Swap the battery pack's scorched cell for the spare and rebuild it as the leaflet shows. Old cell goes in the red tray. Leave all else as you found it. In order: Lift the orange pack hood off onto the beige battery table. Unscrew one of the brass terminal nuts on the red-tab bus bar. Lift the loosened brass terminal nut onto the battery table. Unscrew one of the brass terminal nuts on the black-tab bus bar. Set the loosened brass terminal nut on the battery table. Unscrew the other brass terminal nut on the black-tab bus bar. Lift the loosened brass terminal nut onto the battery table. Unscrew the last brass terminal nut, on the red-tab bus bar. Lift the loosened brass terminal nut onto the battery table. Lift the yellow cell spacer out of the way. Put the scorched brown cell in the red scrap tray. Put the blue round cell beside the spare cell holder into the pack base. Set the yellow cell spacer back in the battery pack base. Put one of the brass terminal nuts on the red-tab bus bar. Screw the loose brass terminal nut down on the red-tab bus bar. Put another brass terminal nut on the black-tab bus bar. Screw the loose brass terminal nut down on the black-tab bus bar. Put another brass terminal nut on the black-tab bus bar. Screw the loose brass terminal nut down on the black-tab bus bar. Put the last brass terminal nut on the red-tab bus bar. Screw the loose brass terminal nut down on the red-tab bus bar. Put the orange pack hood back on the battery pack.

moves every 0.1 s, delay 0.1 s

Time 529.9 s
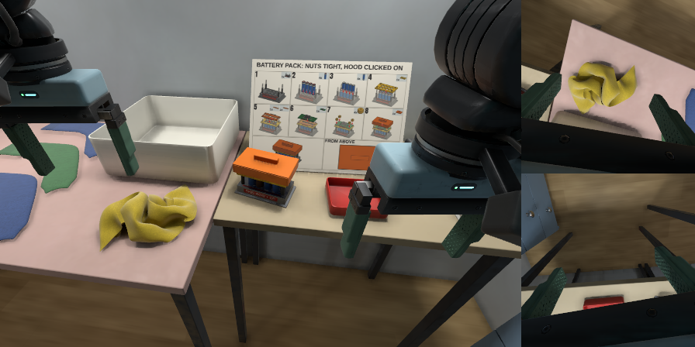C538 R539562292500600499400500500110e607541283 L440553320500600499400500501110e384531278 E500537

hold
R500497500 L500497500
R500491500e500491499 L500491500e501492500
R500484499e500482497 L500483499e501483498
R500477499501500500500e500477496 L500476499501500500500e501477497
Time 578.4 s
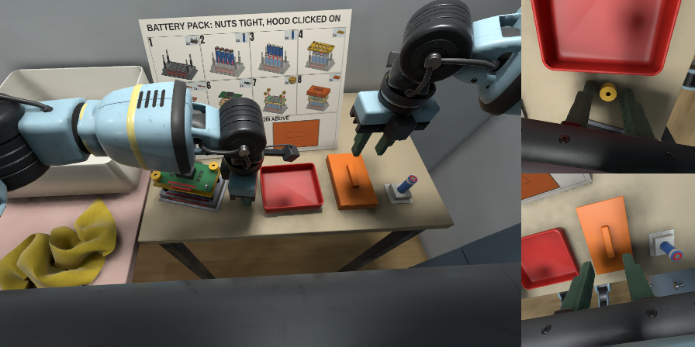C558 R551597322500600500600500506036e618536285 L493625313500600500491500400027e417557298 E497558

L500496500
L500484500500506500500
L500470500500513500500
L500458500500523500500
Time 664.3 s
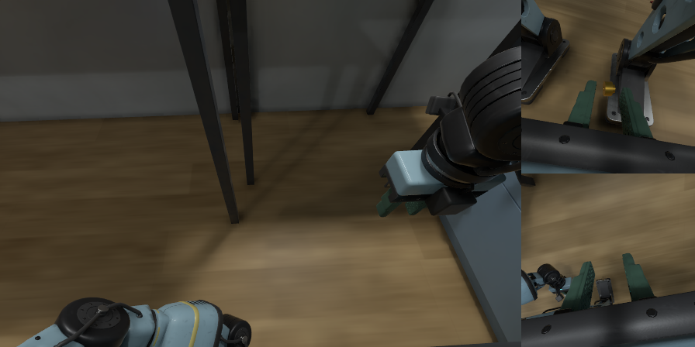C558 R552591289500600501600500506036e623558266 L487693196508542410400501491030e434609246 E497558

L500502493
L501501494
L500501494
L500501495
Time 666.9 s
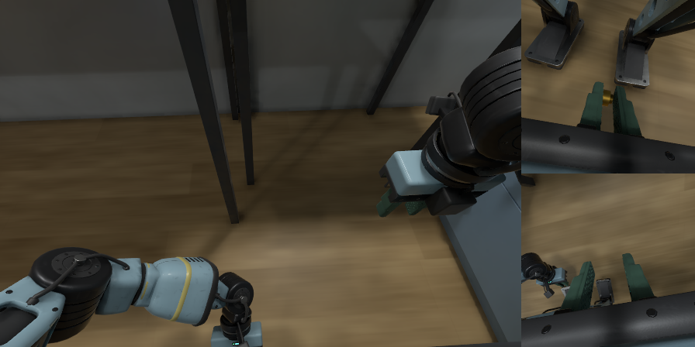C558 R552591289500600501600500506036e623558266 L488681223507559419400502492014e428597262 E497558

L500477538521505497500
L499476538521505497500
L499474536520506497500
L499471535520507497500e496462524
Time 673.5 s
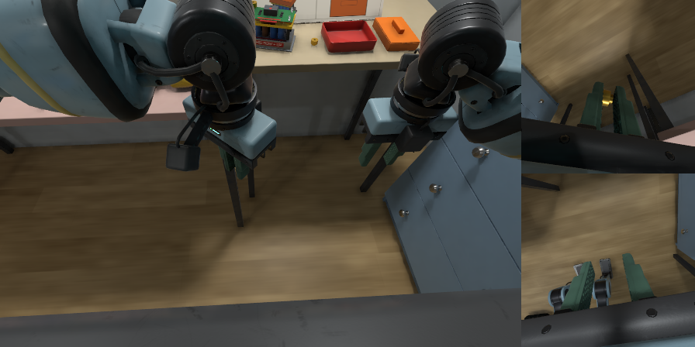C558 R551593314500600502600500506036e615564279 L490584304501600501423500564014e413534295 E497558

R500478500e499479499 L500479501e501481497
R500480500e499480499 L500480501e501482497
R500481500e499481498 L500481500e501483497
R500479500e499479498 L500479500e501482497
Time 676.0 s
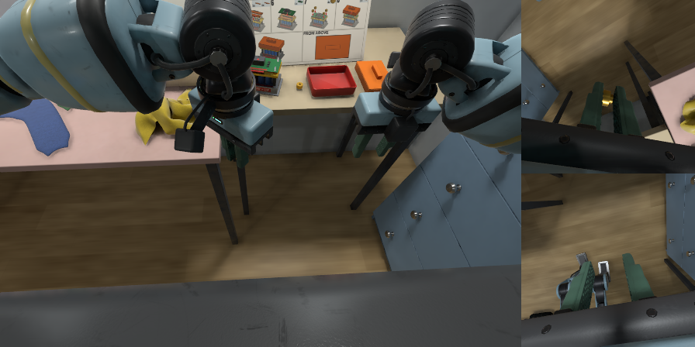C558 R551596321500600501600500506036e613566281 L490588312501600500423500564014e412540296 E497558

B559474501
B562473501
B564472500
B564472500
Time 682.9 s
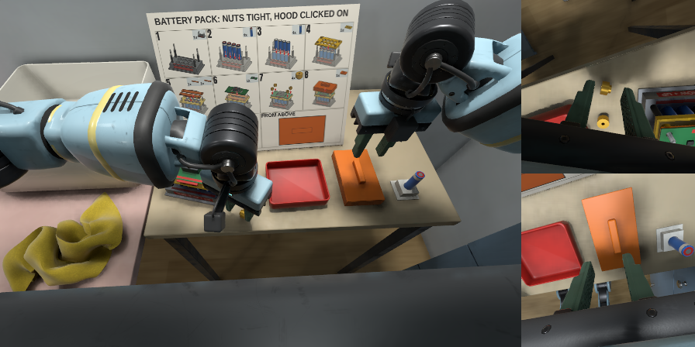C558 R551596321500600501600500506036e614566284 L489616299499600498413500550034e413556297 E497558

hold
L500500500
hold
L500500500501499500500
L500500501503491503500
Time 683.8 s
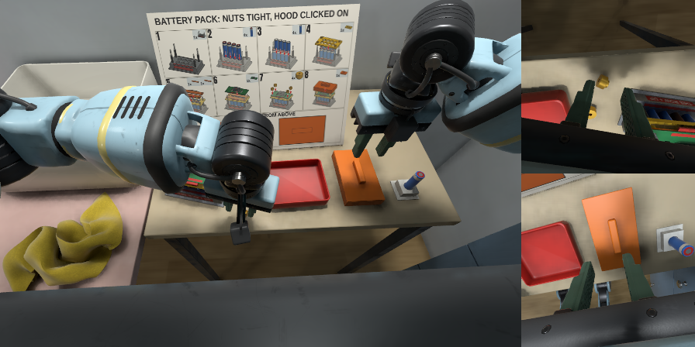C558 R551596321500600501600500506036e614566284 L490615300488599508402487515034e417555298 E497558

L502498501519455509500e533496506
L501498501522457507496e534488505
L502498501524458506495e537476505
L502499501524461504500e541466503
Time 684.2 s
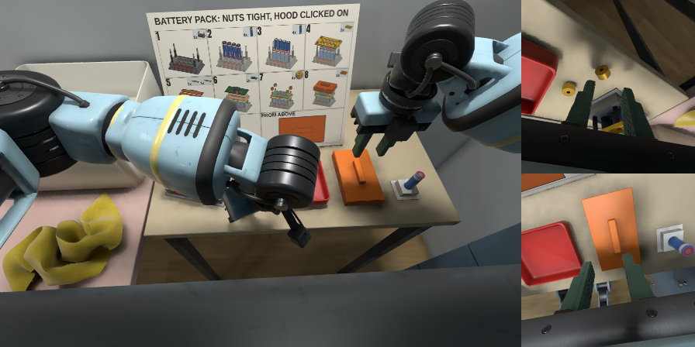C558 R551596321500600501600500506036e614566284 L490614301465591522418482446032e431553300 E497558

L502502501523466503500e541462500
L501507501517476502500e535471497
L500515500508488501500e521491497
L500517500
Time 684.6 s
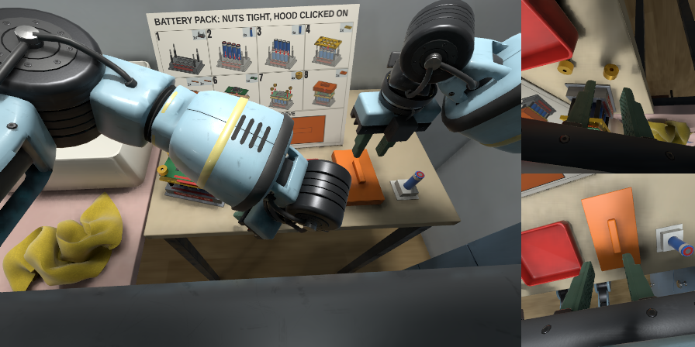C558 R551596321500600501600500506036e613566284 L491616301450582529449499414032e448539301 E497558

L500514500
L500508500
hold
hold
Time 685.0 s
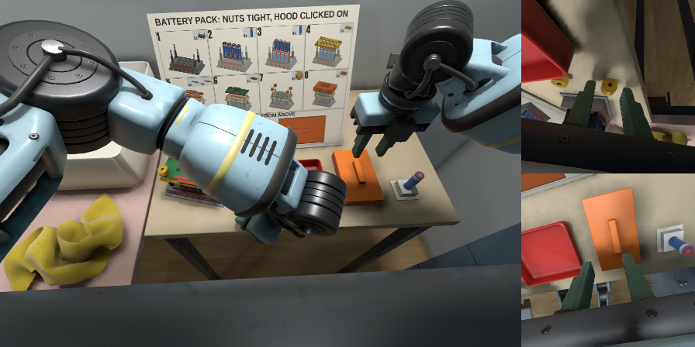C558 R551597321500600501600500506036e614566284 L491621301450582529450500413032e451541300 E497558

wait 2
L500501500
L500503500
L500504500
L500504500
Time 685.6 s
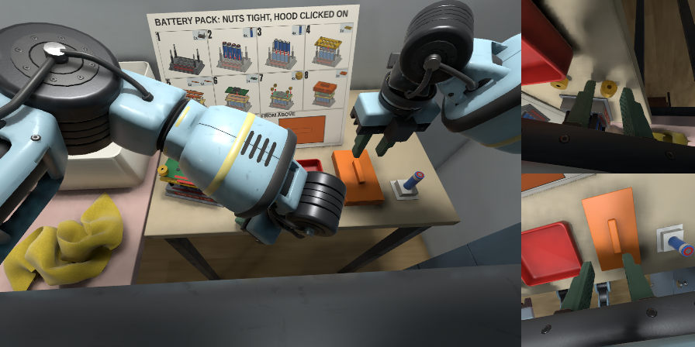C558 R551597321500600501600500506036e614566284 L491622301450582528450500413032e451542300 E497558

L500504500
L500504500
hold
L500500500
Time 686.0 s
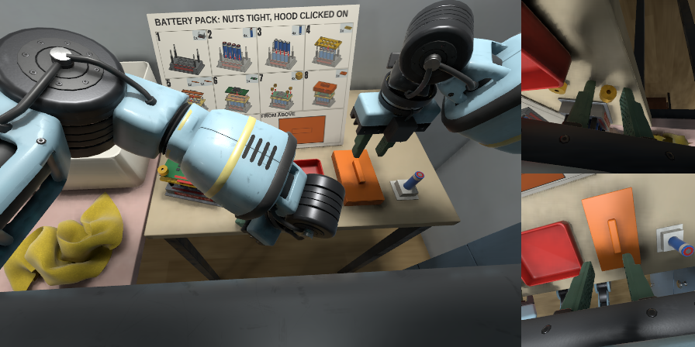C558 R551597321500600501600500506036e614566284 L491624301450582529450500413032e451543300 E497558

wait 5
L500500500500500500481
hold
hold
hold
hold
L500500500500500500493
L500500500500500500504
hold
hold
hold
hold
L500493500
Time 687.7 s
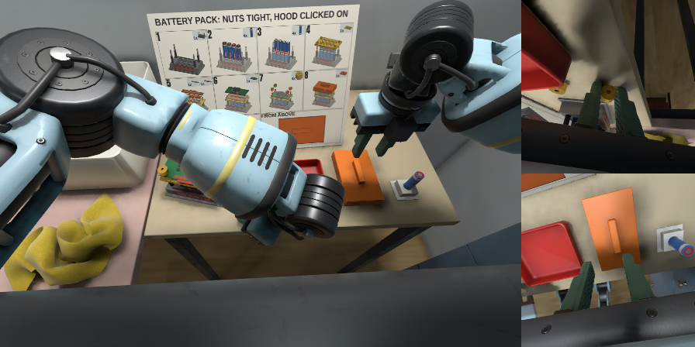C558 R551597321500600501600500506036e614566284 L491624301450582528450500413018e451543300 E497558

L500485500501499499500
L499479500503497498500
L499477500506494497500
L498483499514484493500e500485499
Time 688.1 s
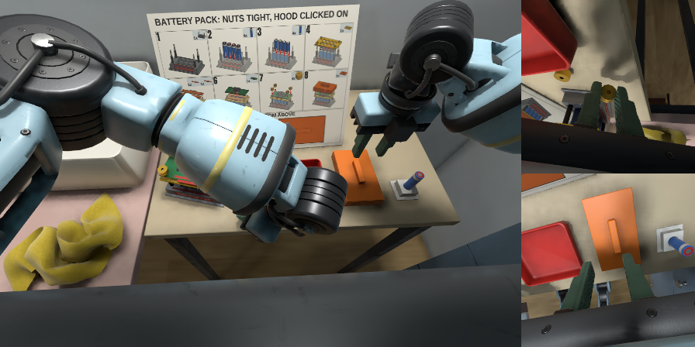C558 R551597321500600501600500506036e614566284 L491618301451582529452502412018e449539300 E497558

L497492499523473488500e505483498
L496498499529468485500e504491499
L496500499531466483500e502501500
L496500499532466480500
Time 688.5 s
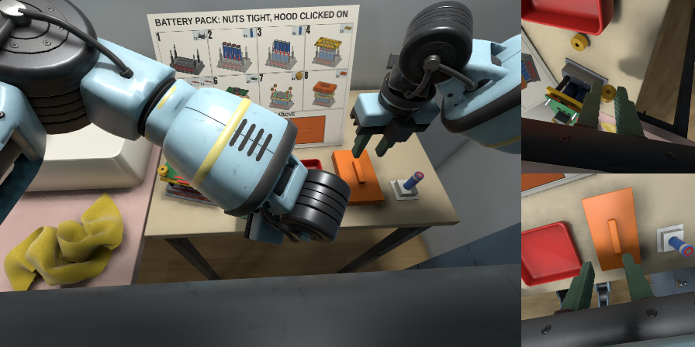C558 R551597321500600500600500506036e614566284 L490614301452580537487536407018e450533300 E497558

L496500499531467479500
L496500499531467478500
L496500499531467476500
L496500499531469475500
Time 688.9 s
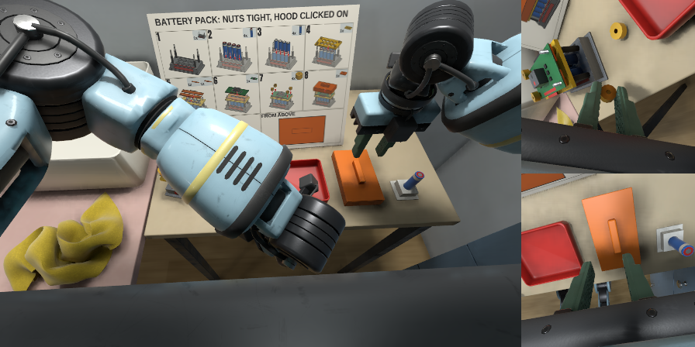C558 R551597321500600501600500506036e614566284 L488614301454574550545567441018e449537300 E497558

L496500499530469473500
L496499499530470472500
L495499498530471471500e498515500
L496500498529473470500e504505499
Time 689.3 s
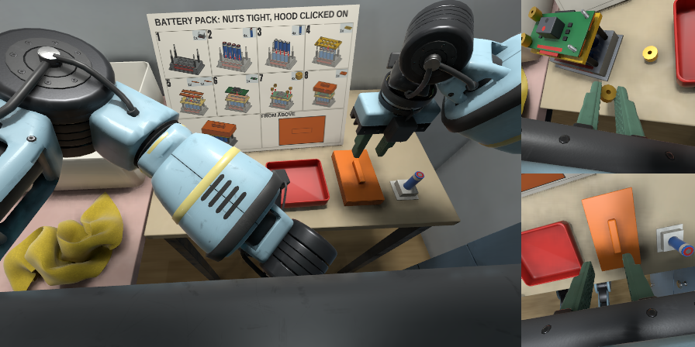C558 R551597321500600501600500506036e614566284 L486613300457567561585553502018e448544301 E497558

L497502499527475471500e509497499
L497508499520482479500e511502498
L498516499512489487500e508511498
L499517500506494493500e505512498
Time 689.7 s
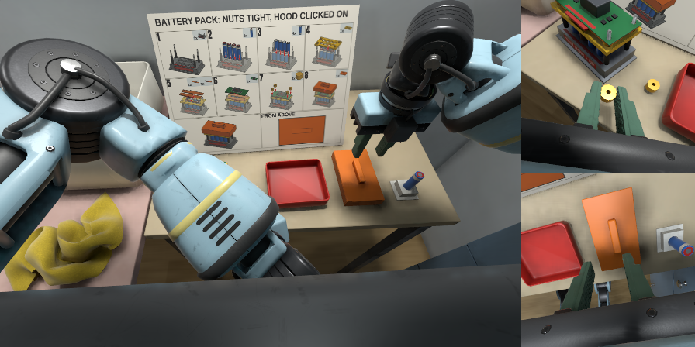C558 R551597321500600501600500506036e614566284 L484615299459559570589508546018e451546300 E497558

L500515500
L500509500
hold
hold
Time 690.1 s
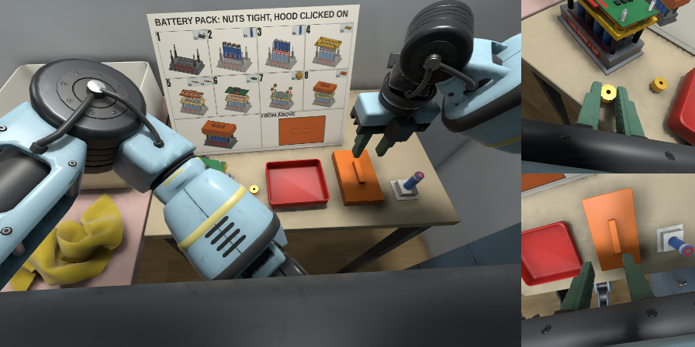C558 R551597321500600501600500506036e614566284 L484621299459557571586500551018e452550299 E497558

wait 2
L500501500
L500503500
L500504500
L500504500
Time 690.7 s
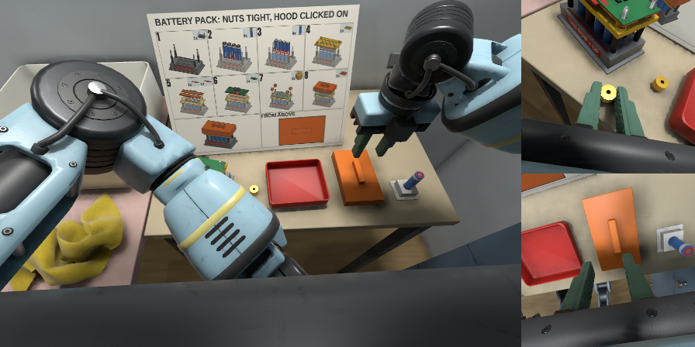C558 R551597321500600501600500506036e614566284 L484622299459557571586500550018e452550299 E497558

L500505500
L500504500
L500500500
hold
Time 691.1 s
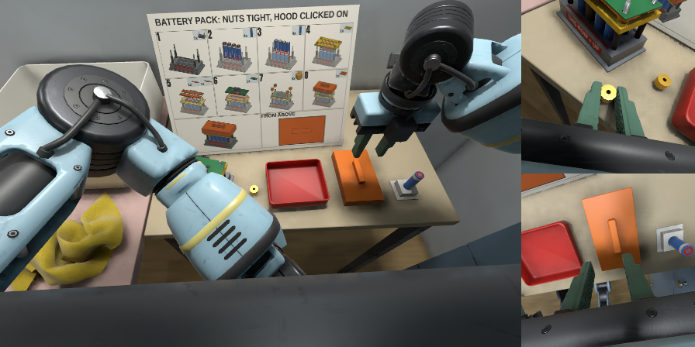C558 R551597321500600501600500506036e614566284 L484623300459557571586500550018e453551299 E497558

hold
hold
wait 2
L500500500500500500515
L500500500500500500504
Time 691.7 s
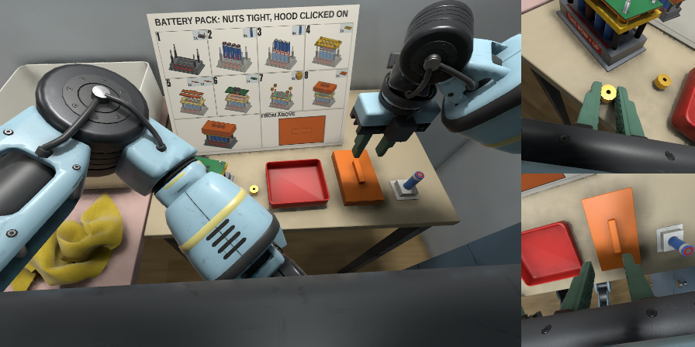C558 R551597321500600501600500506036e614566284 L484623299459557571586500550018e452551299 E497558

L500500500500500500508
hold
hold
hold
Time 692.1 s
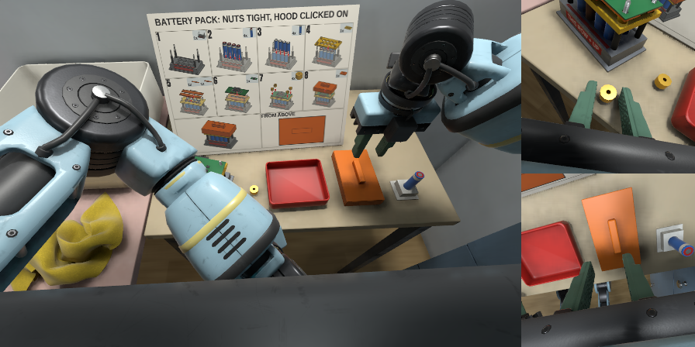C558 R551597321500600501600500506036e614566284 L484623299459557571586500550031e452551299 E497558

hold
L500496500
L500491500
L500484500499501500500
L500478500497503501500
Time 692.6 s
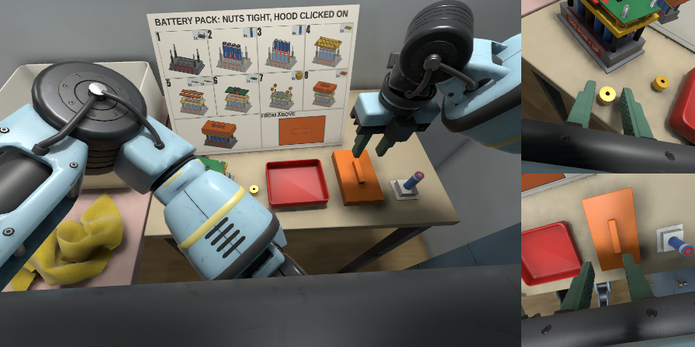C558 R551597321500600501600500506036e614566284 L484621299459557571586500550031e452550299 E497558

L499477501488509504500e490462503
L498479503478516507500e481451502
L497480503471521509500e464456501
L496481503469525508500e454465498
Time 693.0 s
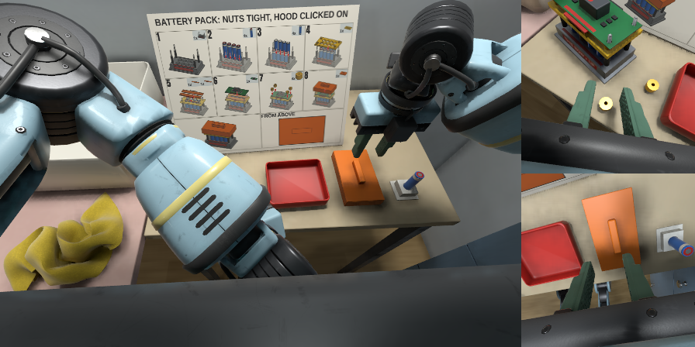C558 R551597321500600501600500506036e614566284 L484612300464567565592513537031e446535301 E497558

L497482503470528506500e450478496
L497483502471530504500
L497482502473530502500
L497481502475531500500
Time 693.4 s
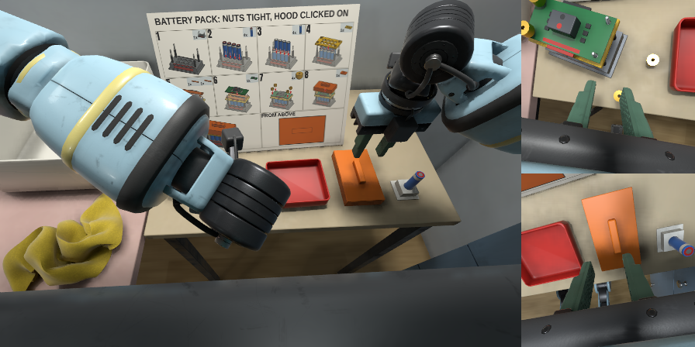C558 R551596321500600501600500506036e614566284 L482603301478589541595529487031e426524299 E497558

L496484503478533500500
L493488506482537501500
L491492508486541502500
L488497510490544504500e482502494
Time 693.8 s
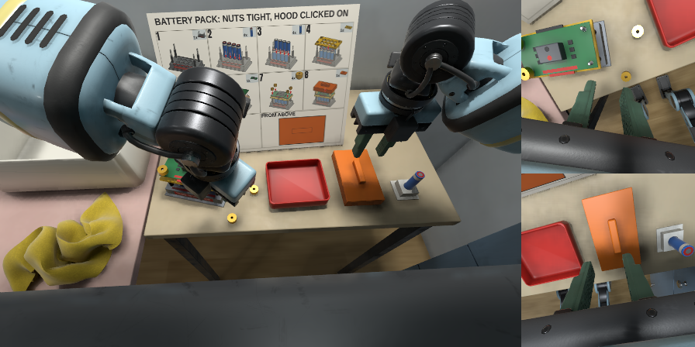C558 R551596321500600501600500506036e614566284 L480596303492598516575517436031e410522295 E497558

L486501513494546505500e485502495
L486502514495548504500e486502495
L485503513495548504500
L485501513496548503500
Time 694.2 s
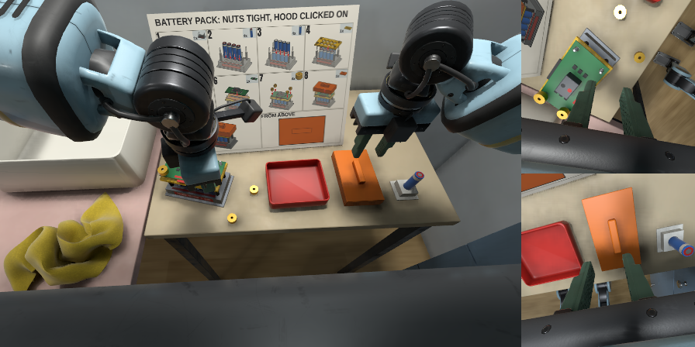C558 R551597321500600501600500506036e614566284 L475596308495599509516510402031e403524293 E497558

L485502514497548503500
L485502514497548503500
L486502514497548503500e490502495
L486501513497548502500e491502495
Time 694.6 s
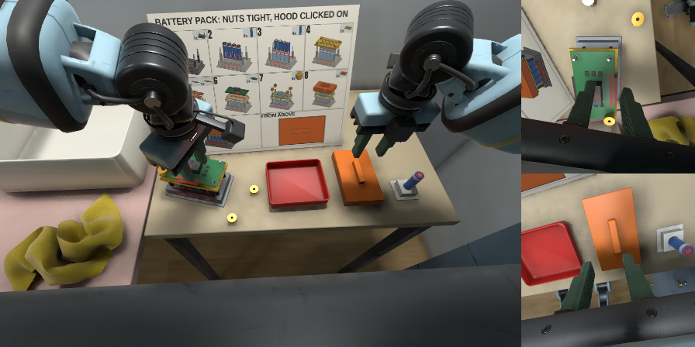C558 R551597321500600501600500506036e614566284 L468597314496600507447504416031e397527290 E497558

L485501513497548502500e491503495
L485502513497548502500
L485502514497548501500
L485503514497548501500
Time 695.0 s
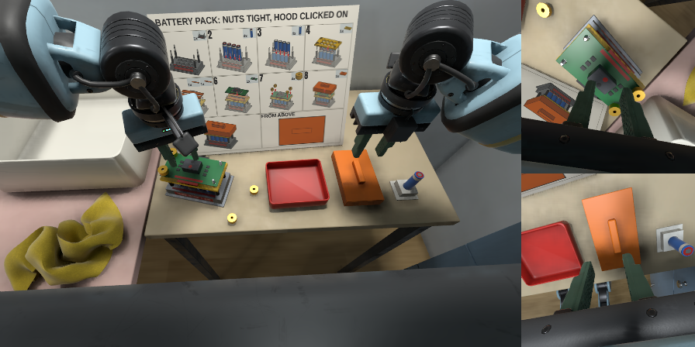C558 R551597322500600501600500506036e614566284 L462598320498600504404499472031e393528288 E497558

L486501514498549501500
L486501513498548500500e495502497
L488502511498541500500
L491501509499531500500
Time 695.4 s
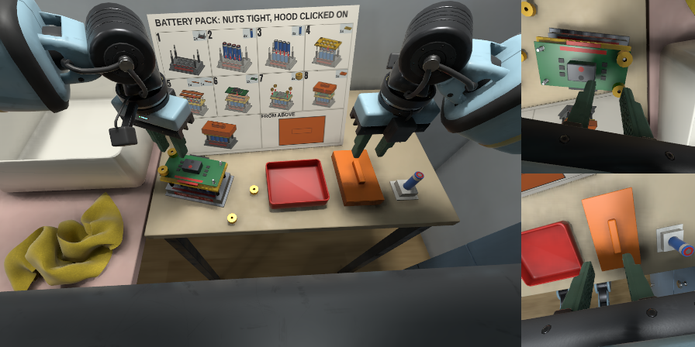C558 R551597321500600501600500506036e614566284 L456599326500600501410500543031e390531287 E497558

L495500505500518500500
L498500502500507500500
hold
L500500500
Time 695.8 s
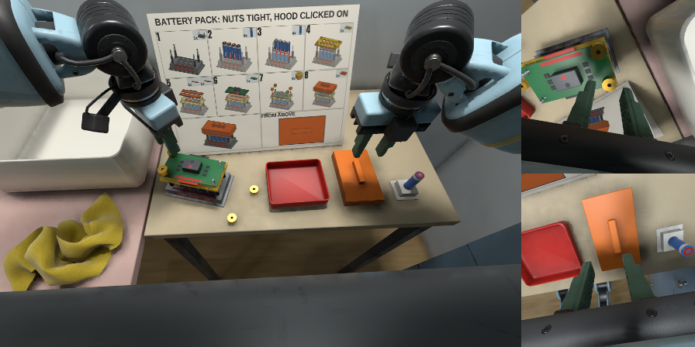C558 R551596321500600501600500506036e614566284 L453599329500600500427500568031e389531286 E497558

hold
L499503500
L499506501
L500510501
L500512501
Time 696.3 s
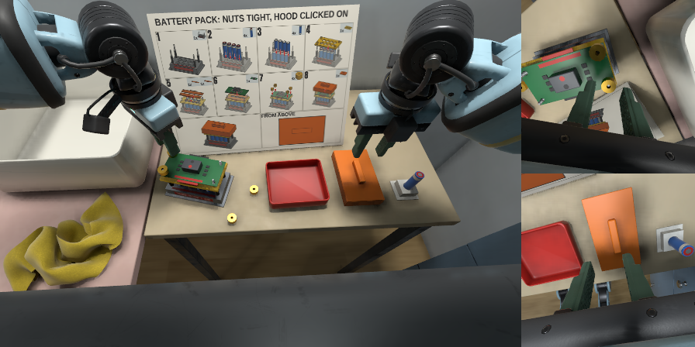C558 R551597321500600501600500506036e614566284 L453600329500600500427500568031e389532286 E497558

L500511500
L500508500500500500479
L500504500
hold
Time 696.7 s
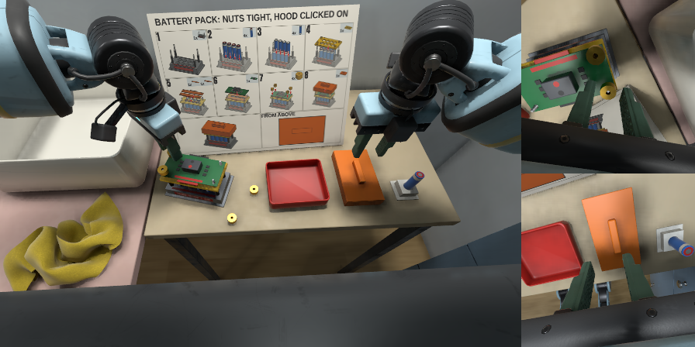C558 R551597321500600501600500506036e614566284 L453604329500600500427500568029e389534287 E497558

hold
L500500500500499500500
L500500500500481500500
L500500500500458500500e502496501
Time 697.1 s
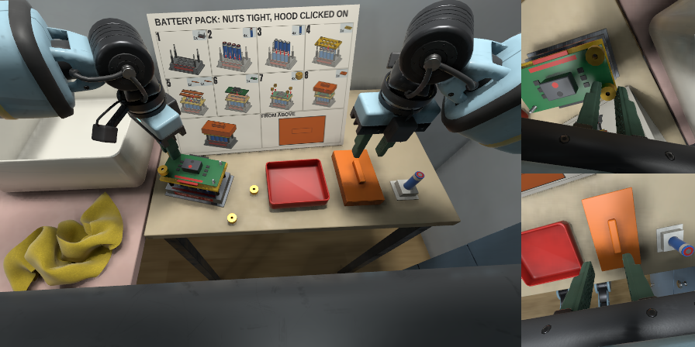C558 R551597321500600501600500506036e614566284 L453605329500600500426500568018e389534287 E497558

L500500500500446500500
L500500500500443500500
L500500500500442500500
L500500500500442499500e499497499
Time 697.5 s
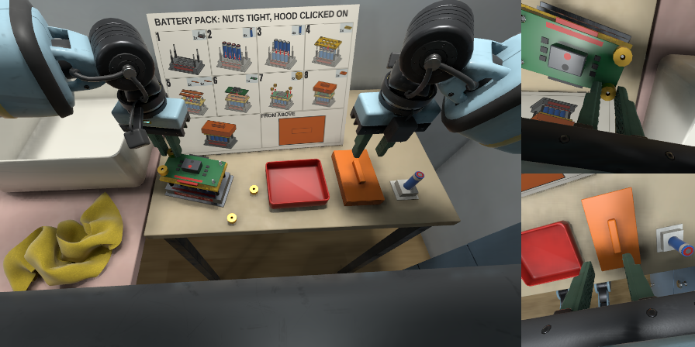C558 R551596321500600501600500506036e614566284 L453605329500600500400500501018e389534287 E497558

L499500500501442499500
L499500500500443500500
L499500500500443500500e502498501
L499500500500443500500
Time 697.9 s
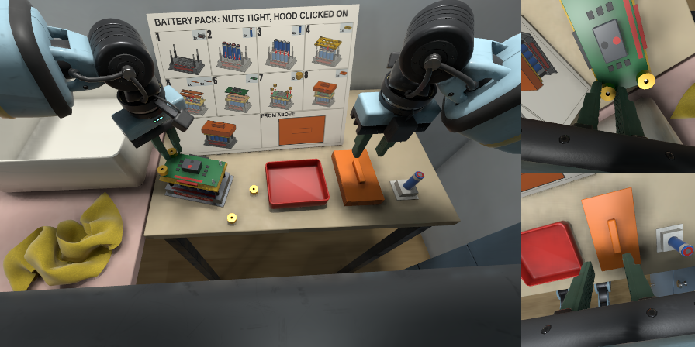C558 R551596321500600501600500506036e613566284 L453605329500600500434500425018e389533287 E497558

L499500500500442500500
L499500500500442500500e499497499
L499500499500443500500
L499500499500443500500
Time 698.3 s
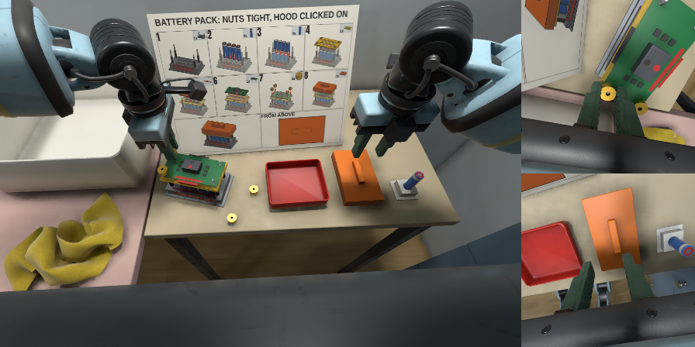C558 R551597321500600501600500506036e614566284 L453605329500600500515500401018e390532287 E497558

L499500499500443500500e499496499
L499500499500442499500
L499501499500443500500
L499501499499443500500e501496500
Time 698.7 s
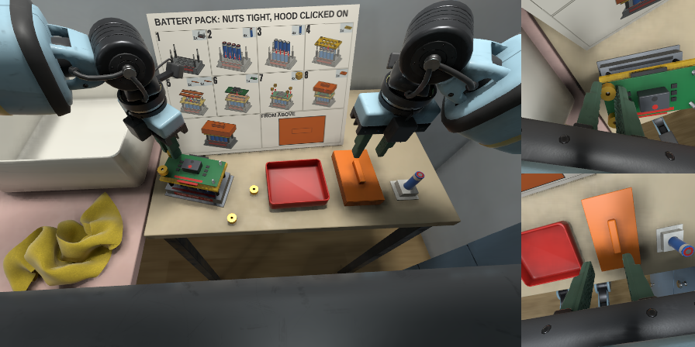C558 R551597321500600500600500506036e614566284 L453605329500600501585500447018e390531287 E497558

L499501498499442500500
L500501498500443500500
L500501498500443500500
L500501498499443499500e501495500
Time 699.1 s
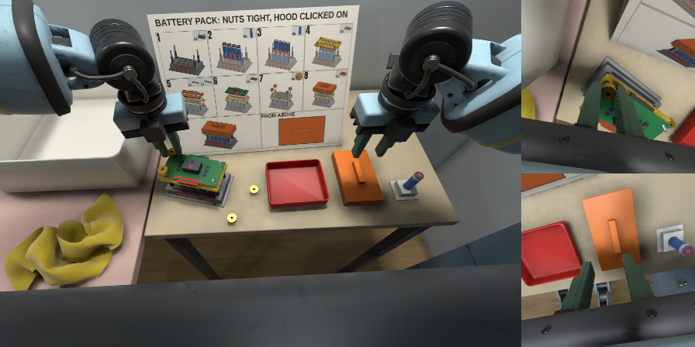C558 R551597321500600501600500506036e614566284 L453605329500600501595500530018e390530287 E497558

L500501499499442499500
L500501499500443499500
L500501499500443499500
L501501499499444499500
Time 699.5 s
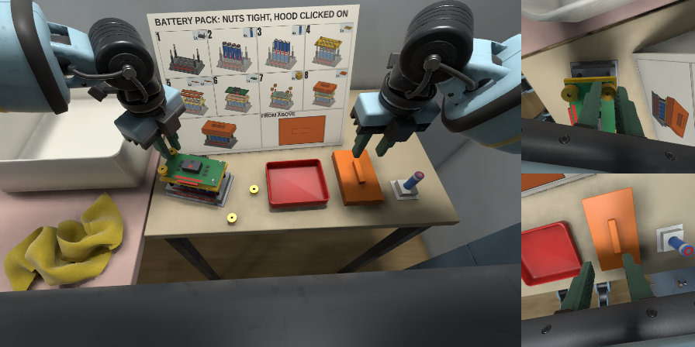C558 R551597321500600501600500506036e614566284 L453605329500600501539499592018e390529287 E497558

L501501499499462500500e501496500
L501501499500485500500
hold
hold
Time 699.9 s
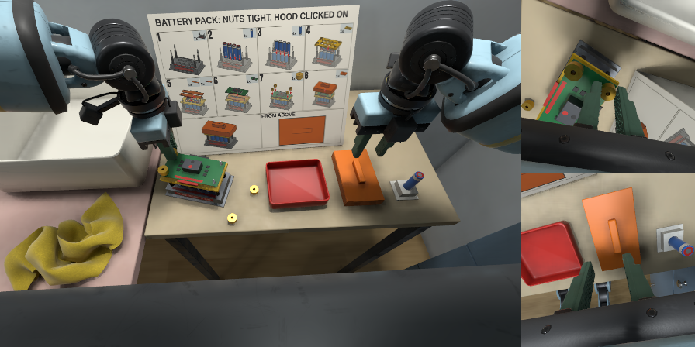C558 R551597321500600501600500506036e614566284 L453605329500600500484500599018e391528287 E497558

L500500500500500500500
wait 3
L500500500500504500514
L500500500500522500511
L501501499499542500500
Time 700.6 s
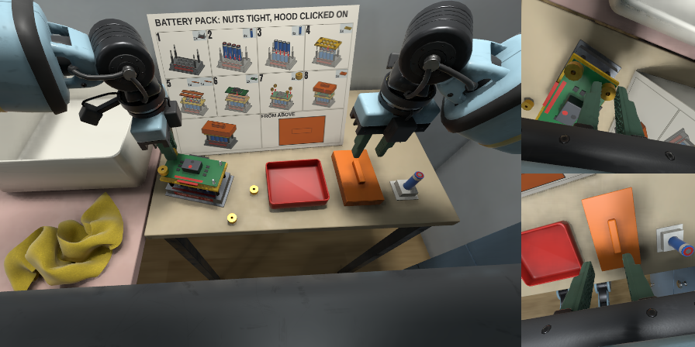C558 R551597321500600501600500506036e614566284 L453605329500600501486499599018e391528287 E497558

L500501500500553500500
L500500500500556500500e500500500
L500499500500557501500
L501499500500557501500
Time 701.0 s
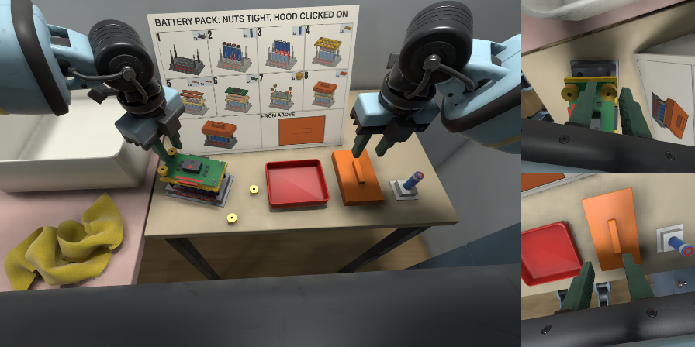C558 R551597321500600501600500506036e614566284 L453605329500600500555500583029e390529287 E497558

L500501500500557500500
L499501500500557500500
L500500500500557500500e500500500
L500500500500557500500
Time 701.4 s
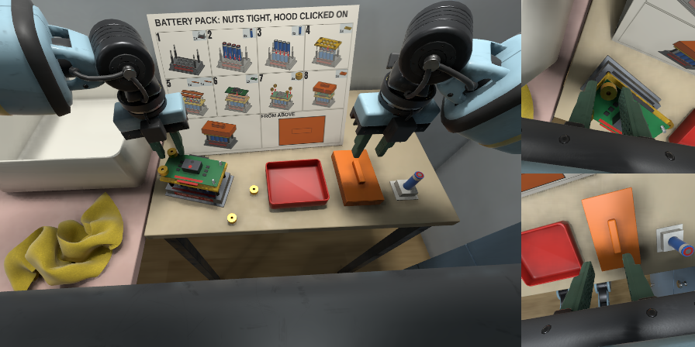C558 R551597321500600501600500506036e614566284 L453605329500600500599500513029e390531287 E497558

L500499500501558500500
L500500500500558501500
L500500500500557501500e500500500
L501500500500557500500
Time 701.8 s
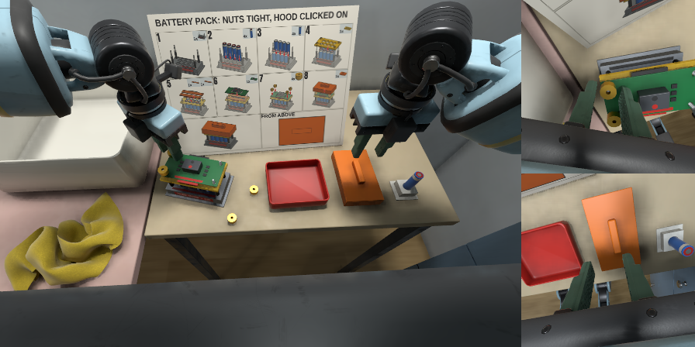C558 R551597322500600501600500506036e614566284 L453605329500600500574500432029e390532287 E497558

L500500500500557500500
L500500500500557500500
L500500500500557500500e500500500
L500500500500557501500
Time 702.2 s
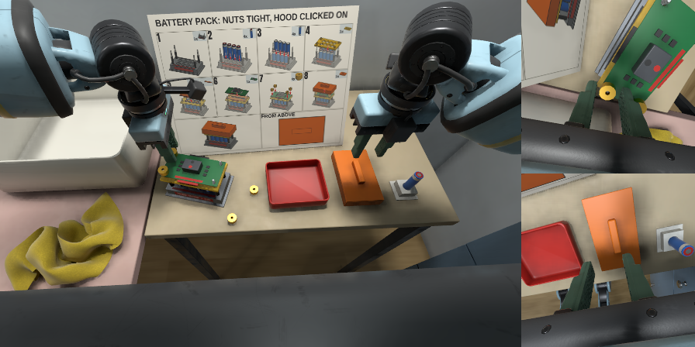C558 R551597322500600501600500506036e614566284 L453605329500600500497500400029e389533287 E497558

L500500500500558501500
L500501500500557500500
L499500500500557500500e500500500
L500499500500557501500
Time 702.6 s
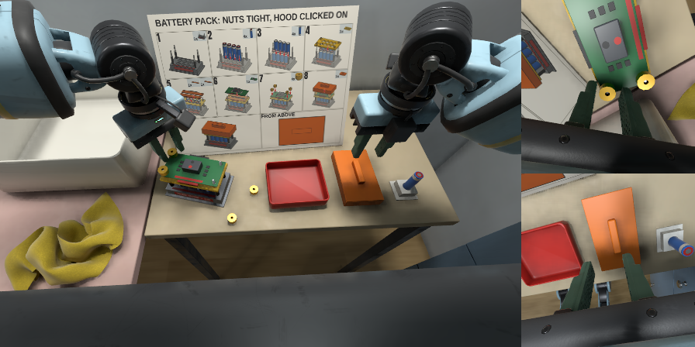C558 R551597322500600501600500506036e614566284 L453605329500600500422500438029e389534287 E497558

L500499500500557501500
L500500500500558500500
L500501500500557500500e500500500
L500501500500555501484
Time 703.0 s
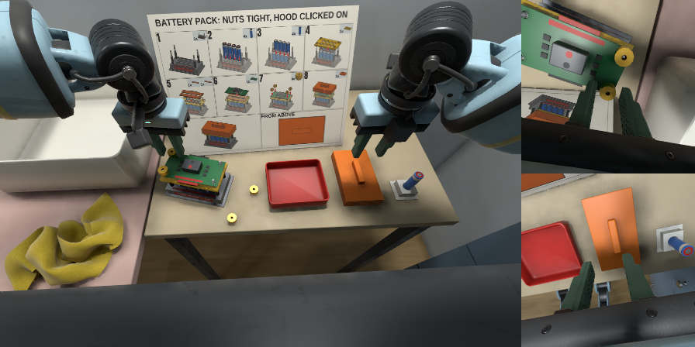C558 R551597322500600501600500506036e614566284 L453605329500600500402500519029e389535287 E497558

L500500500500537501500
L500500500500512500500
L500500500500482500500
L500500500500457500500
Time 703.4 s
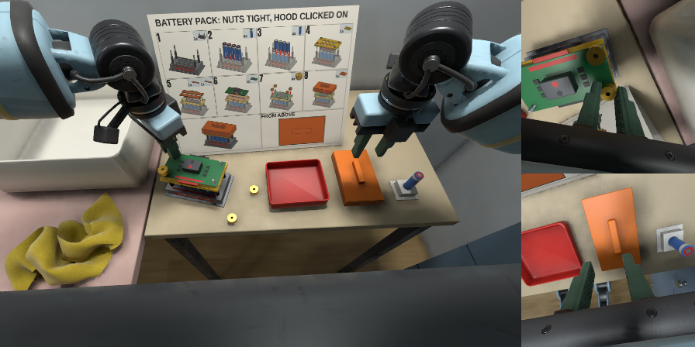C558 R551597321500600501600500506036e614566284 L453605329500600500425500566018e389535287 E497558

L500500500500445499493e502497501
L500500500500443499504
L500500500500443499500
L500500500500443499500e500498500
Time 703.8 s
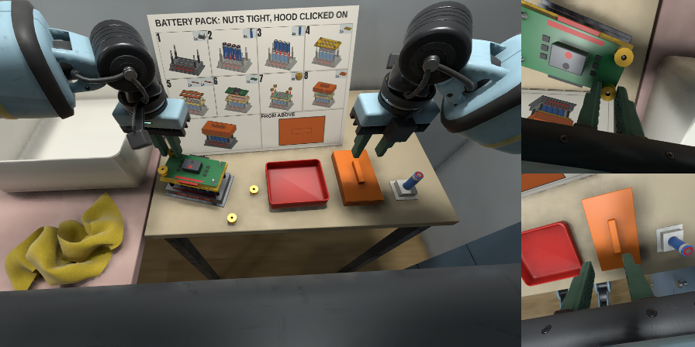C558 R551597322500600501600500506036e614566284 L453605329500600500400500499018e389534287 E497558

L500500500500443499500
L499500500500443500500
L499500500500443500500e499497499
L499500500500442499500
